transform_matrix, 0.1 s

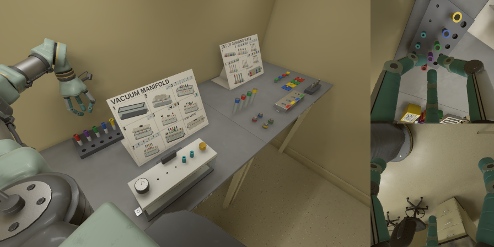R 333 -429 442, 0 0 -100, 14 -99 0, 142, tips 0 -84 145, 73 42 146, -72 42 146. L 299 726 176, 0 -1 -100, 70 -71 1, 21, tips 0 18 146, 16 -9 147, -16 -9 146. Base. Head 35 42. Camera 91 49 612, 60 43 -68, 58 -82 0
right matrix: 0.990 0.143 0.005 0.333 0.143 -0.990 -0.002 -0.429 0.005 0.003 -1.000 0.442; gripper: 0.142; thumb: 0.000 -0.084 0.145; index: 0.073 0.042 0.146; middle: -0.072 0.042 0.146
left matrix: 0.713 0.701 -0.003 0.299 0.701 -0.713 -0.014 0.726 -0.012 0.008 -1.000 0.176; gripper: 0.021; thumb: 0.000 0.018 0.146; index: 0.016 -0.009 0.147; middle: -0.016 -0.009 0.146
base: 0.000 0.000 0.000
head: 0.615 0.740

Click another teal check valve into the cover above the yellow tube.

right matrix: 0.990 0.143 0.004 0.333 0.143 -0.990 -0.001 -0.429 0.004 0.001 -1.000 0.442; index: 0.073 0.042 0.145; middle: -0.072 0.041 0.146
left matrix: 0.707 0.707 -0.003 0.309 0.707 -0.707 0.003 0.753 0.000 -0.005 -1.000 0.130; thumb: 0.000 0.019 0.146
head: 0.616 0.740
